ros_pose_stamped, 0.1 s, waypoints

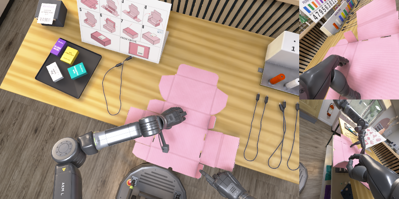R 320 -171 935, 9 15 -98, 47 86 17, 0, tips 33 78 94, 29 110 121, 5 40 64, -10 38 59, -22 37 54. L 504 54 875, 3 -2 -100, -68 73 -3, 96, tips 16 11 122, 21 -106 124, 4 -107 125, -13 -107 122, -28 -104 102. Base. Camera 369 111 1823, 21 8 -97, 31 -95 -1
right_pose: {position: {x: 0.3198, y: -0.1706, z: 0.9354}, orientation: {x: 0.247, y: 0.965, z: 0.084, w: 0.024}}
right_gripper: {position: 0.0000}
right_thumb: {thumb_x: 0.0328, thumb_y: 0.0782, thumb_z: 0.0941}
right_index: {index_x: 0.0288, index_y: 0.1096, index_z: 0.1210}
right_middle: {middle_x: 0.0055, middle_y: 0.0405, middle_z: 0.0637}
right_ring: {ring_x: -0.0098, ring_y: 0.0379, ring_z: 0.0585}
right_little: {little_x: -0.0222, little_y: 0.0371, little_z: 0.0540}
left_pose: {position: {x: 0.5042, y: 0.0539, z: 0.8751}, orientation: {x: -0.367, y: 0.930, z: -0.012, w: 0.009}}
left_gripper: {position: 0.0960}
left_thumb: {thumb_x: 0.0157, thumb_y: 0.0111, thumb_z: 0.1222}
left_index: {index_x: 0.0210, index_y: -0.1057, index_z: 0.1242}
left_middle: {middle_x: 0.0039, middle_y: -0.1066, middle_z: 0.1253}
left_ring: {ring_x: -0.0125, ring_y: -0.1069, ring_z: 0.1216}
left_little: {little_x: -0.0281, little_y: -0.1044, little_z: 0.1022}
base: {forward: 0.0000, left: 0.0000, turn_left: 0.000}

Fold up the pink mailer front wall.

right_pose: {position: {x: 0.3207, y: -0.1698, z: 0.9346}, orientation: {x: 0.246, y: 0.965, z: 0.087, w: 0.023}}
right_thumb: {thumb_x: 0.0327, thumb_y: 0.0784, thumb_z: 0.0942}
right_index: {index_x: 0.0287, index_y: 0.1097, index_z: 0.1218}
right_middle: {middle_x: 0.0055, middle_y: 0.0405, middle_z: 0.0636}
right_ring: {ring_x: -0.0099, ring_y: 0.0371, ring_z: 0.0593}
right_little: {little_x: -0.0217, little_y: 0.0369, little_z: 0.0546}
left_pose: {position: {x: 0.5016, y: 0.0555, z: 0.8670}, orientation: {x: -0.371, y: 0.929, z: -0.006, w: 0.004}}
left_gripper: {position: 0.0873}
left_thumb: {thumb_x: 0.0192, thumb_y: 0.0086, thumb_z: 0.1228}
left_index: {index_x: 0.0211, index_y: -0.1057, index_z: 0.1242}
left_middle: {middle_x: 0.0038, middle_y: -0.1006, middle_z: 0.1263}
base: {forward: 0.0002, left: 0.0006, turn_left: 0.000}
